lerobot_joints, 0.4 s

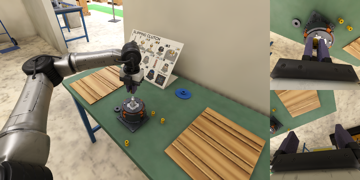R joints 128 7 -104 66 -52 99 -123, 534 1 392, 0 0 -100, 0 -100 0, 94. L joints 114 80 -106 106 -84 97 61, 435 484 168, 0 0 -100, 57 -82 0, 15. Torso joints 261. Base. Camera 204 72 569, 39 65 -65, 86 -52 0
{"right_j1.pos": 128.4, "right_j2.pos": 7.4, "right_j3.pos": -103.7, "right_j4.pos": 65.8, "right_j5.pos": -52.1, "right_j6.pos": 98.8, "right_j7.pos": -123.2, "right_grip.pos": 100, "left_j1.pos": 114.2, "left_j2.pos": 79.9, "left_j3.pos": -105.7, "left_j4.pos": 106.2, "left_j5.pos": -84.0, "left_j6.pos": 96.5, "left_j7.pos": 60.7, "left_grip.pos": 16, "t1.pos": 260.8, "forward.pos": 0.0, "left.pos": 0.0, "turn_left.pos": 0.0}

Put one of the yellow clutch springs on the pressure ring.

{"right_j1.pos": 128.4, "right_j2.pos": 7.3, "right_j3.pos": -103.7, "right_j4.pos": 65.8, "right_j5.pos": -52.1, "right_j6.pos": 98.8, "right_j7.pos": -123.2, "right_grip.pos": 100, "left_j1.pos": 112.0, "left_j2.pos": 79.7, "left_j3.pos": -106.2, "left_j4.pos": 106.9, "left_j5.pos": -84.8, "left_j6.pos": 94.0, "left_j7.pos": 60.7, "left_grip.pos": 7, "t1.pos": 260.8, "forward.pos": 0.0, "left.pos": 0.0, "turn_left.pos": 0.0}
